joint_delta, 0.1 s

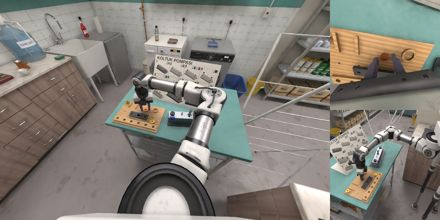R joints 34 92 -94 100 -89 86 58, 739 142 908, 0 0 -100, 14 -99 0, 37. Torso joints 667. Camera 248 2 1455, 66 1 -75, 2 -100 0

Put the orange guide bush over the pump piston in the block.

R500497496500496496500500
